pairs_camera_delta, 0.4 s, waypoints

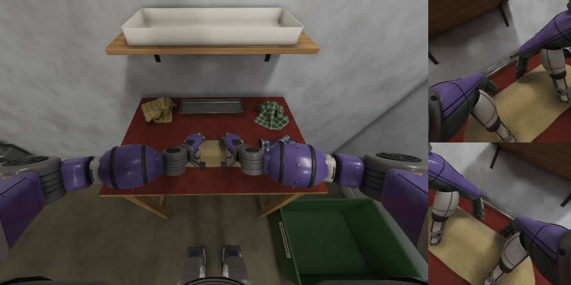R 49 36 640, -18 39 90, -16 -92 36, 96, tips 15 -10 124, 21 104 125, 4 104 125, -13 105 122. L -56 36 639, 17 38 91, -15 92 -36, 96, tips 15 11 123, 21 -104 124, 4 -104 125, -12 -105 121. Base. Head 0 54. Camera 567, 0 -58 -81

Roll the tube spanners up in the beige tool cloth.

R: position x=+0 y=+2 z=-1 rotation rx=+1.6 ry=-0.2 rz=+0.1 thumb thumb_x=+1 thumb_y=-1 thumb_z=+0 index index_x=+0 index_y=-1 index_z=+0 middle middle_x=+0 middle_y=+1 middle_z=+0 | L: position x=+0 y=+1 z=-1 rotation rx=+1.3 ry=+0.0 rz=+0.0 thumb thumb_x=+0 thumb_y=+0 thumb_z=+0 index index_x=+0 index_y=+0 index_z=+1 ring ring_x=+0 ring_y=+0 ring_z=+0 | head pan=-0.1 tilt=-0.1
